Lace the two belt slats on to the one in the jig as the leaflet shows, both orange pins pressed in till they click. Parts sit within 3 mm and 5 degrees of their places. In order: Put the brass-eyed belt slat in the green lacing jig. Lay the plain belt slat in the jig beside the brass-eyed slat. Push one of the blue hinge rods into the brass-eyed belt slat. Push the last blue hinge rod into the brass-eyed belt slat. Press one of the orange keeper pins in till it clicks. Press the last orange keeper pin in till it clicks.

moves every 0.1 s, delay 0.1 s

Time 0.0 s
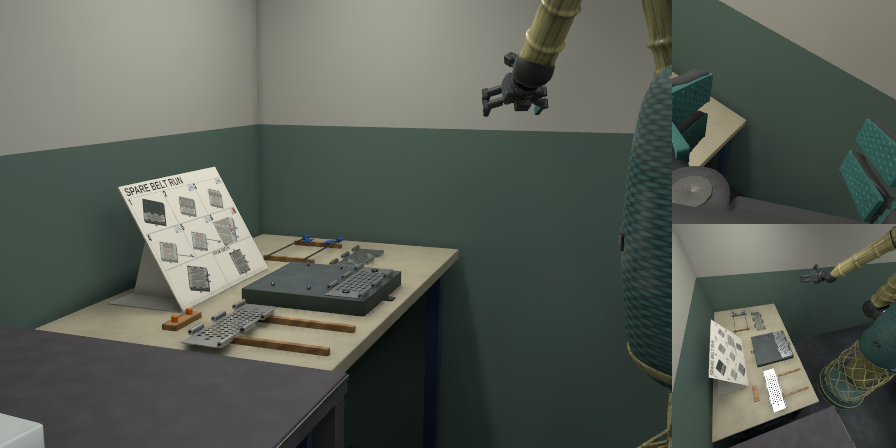C511 R604517733500538592600497502112e624412595

hold
B504500496
B514500486
B526499474
R498502502 B538499462
B548498453
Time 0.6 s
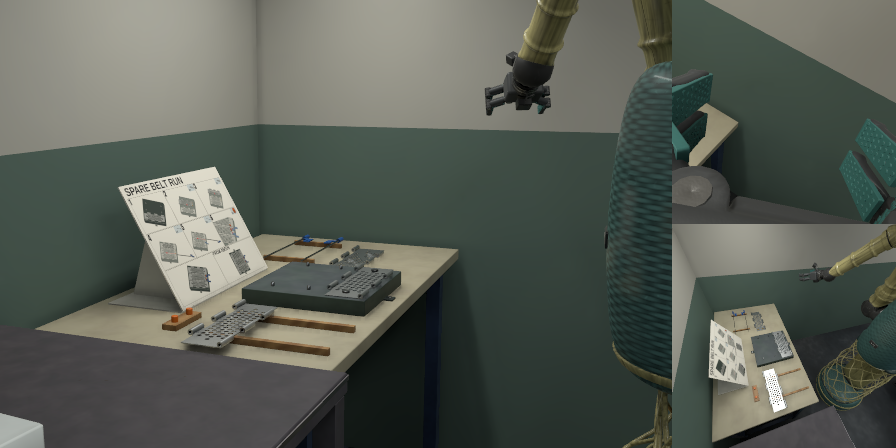C511 R608517738505538592600497496112e620412598

B555497445
B560497441
R500500500 B562497440
B559497441
B554497446
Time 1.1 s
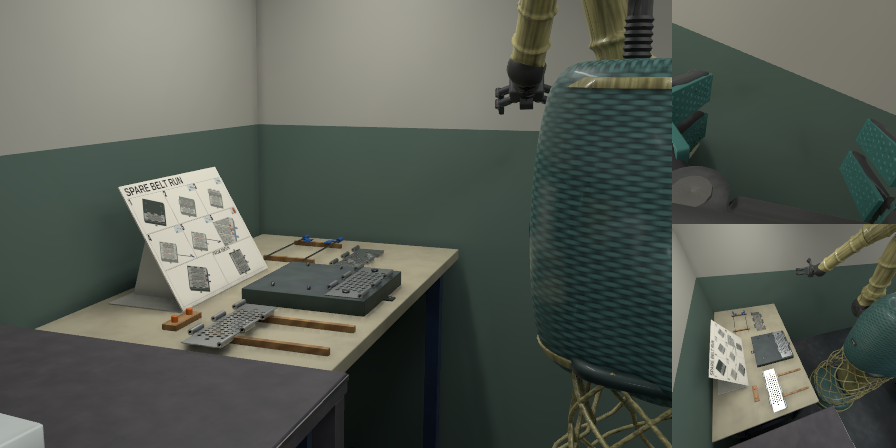C511 R623517761527539588596496472112e602412623

B547498455
B536499466
R499499499 B524499477
B511499489
R500498498
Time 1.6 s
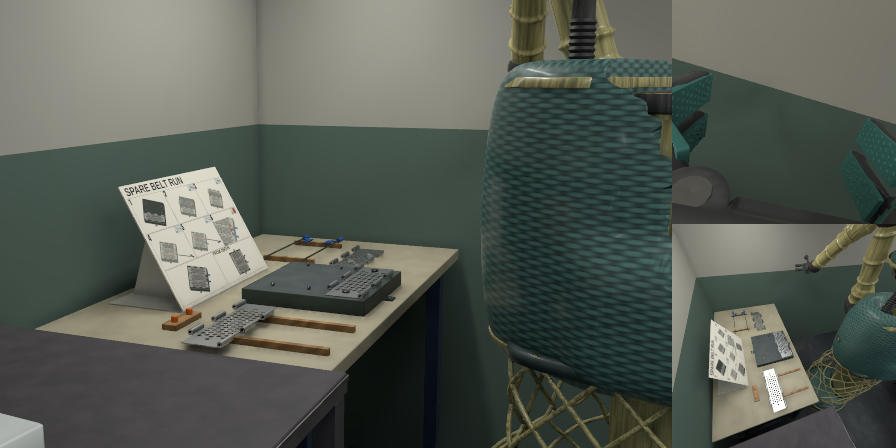C511 R632517770537539584592496461112e595412635

hold
R499500499
hold
hold
hold
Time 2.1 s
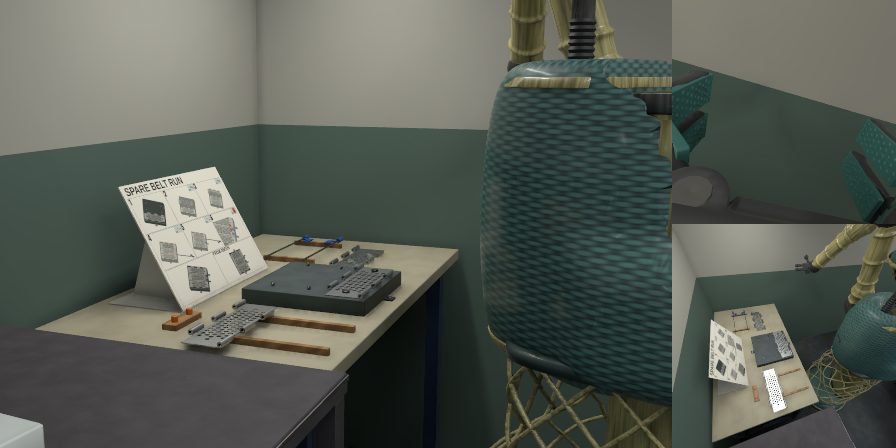C511 R632517770537539585592496461112e594412635

hold
hold
hold
B500500500
R499500500
R495502503
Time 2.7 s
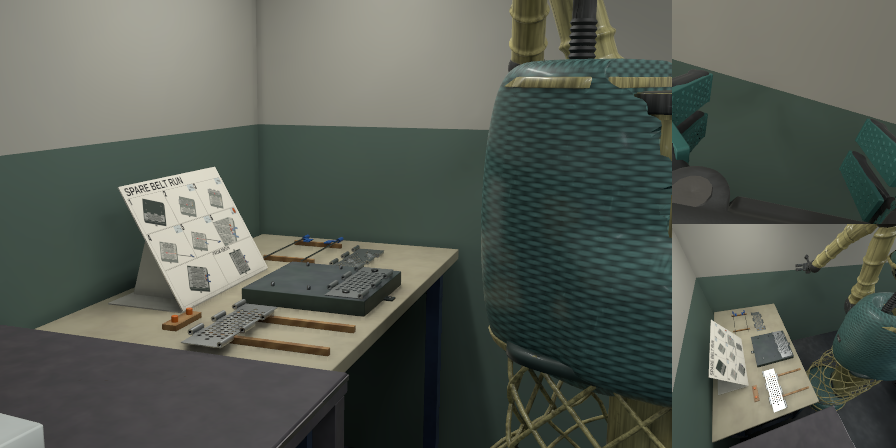C511 R632517770537538585592496461112e594412635

R490505507499499499500e499501509
R485508511498498499500e501500514
R481511514498497499500e500501519
R476515516498497499500e499503523
R470519518498496499500e499504528
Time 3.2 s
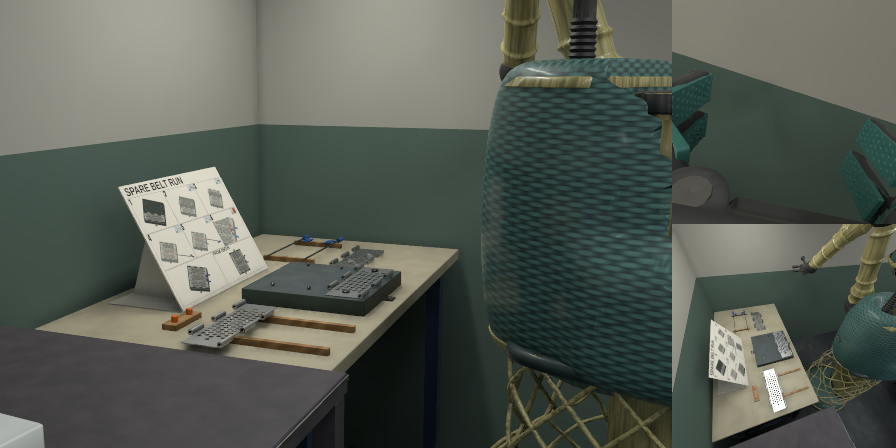C511 R626521774535540585593494464112e593412641

R464523520497496499500e499505532
R460527521496496499500e499507536
R457532520495495499500e500509540
R453536519495495499500e501511544
R450539518495496500500e501514546
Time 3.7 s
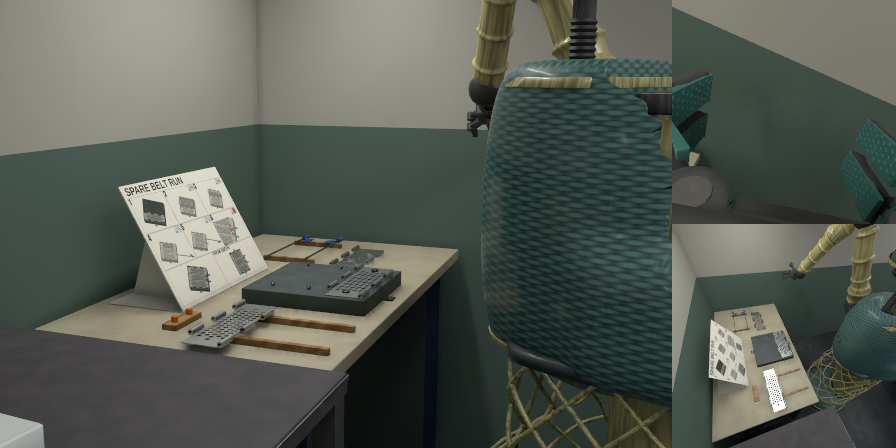C511 R606535785531545584595490471112e591417659

R448543515494496501500e501516548
R447546512492496502500e503519550
R446548508491497503500e504522551
R446549504491498503500e505525551
R447548501490498504500e506528551
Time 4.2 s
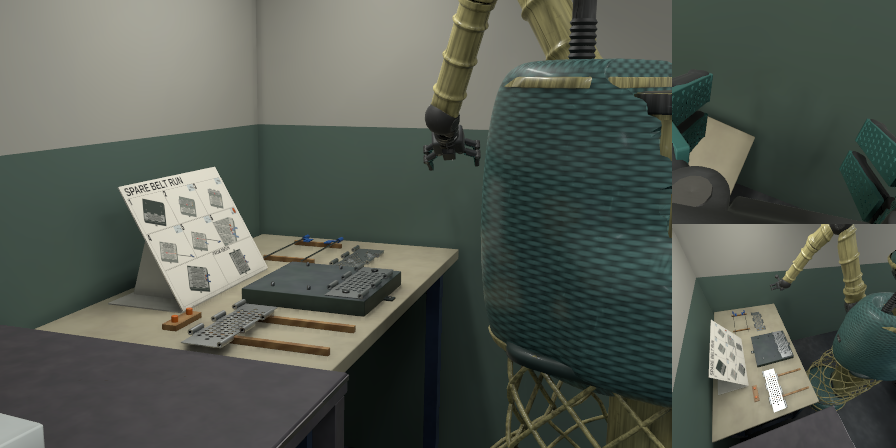C511 R577559793525556579597488477112e590427686

R448548498489499504500e507531551
R451546495488500504500e508533550
R454544493487501505500e510535547
R456541491487502506500e512537545
R460537490486502506500e513537542
